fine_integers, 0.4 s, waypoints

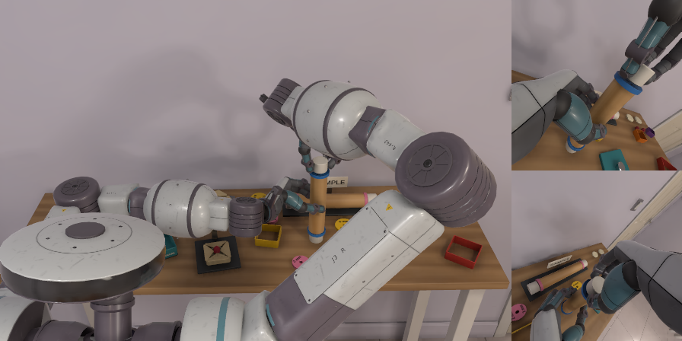R 656 -403 272, 1 0 -100, 52 -86 0, 34, tips 23 31 153, 35 84 155, 9 85 154. L 656 -399 142, 17 -88 -45, -98 -18 -1, 36, tips 22 -29 153, 34 -85 154, 9 -86 154. Camera -388 -297 1015, 81 5 -59, 3 -100 -3
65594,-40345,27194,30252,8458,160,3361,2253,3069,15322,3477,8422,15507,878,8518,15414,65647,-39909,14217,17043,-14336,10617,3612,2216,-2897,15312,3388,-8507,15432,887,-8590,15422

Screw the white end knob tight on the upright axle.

65454,-40508,27184,26872,16271,117,4896,2165,2360,15304,3348,9275,15412,876,9354,15421,65682,-39987,13872,17072,-14344,10586,2131,2309,-6603,14111,3189,-6623,14918,853,-6766,14801
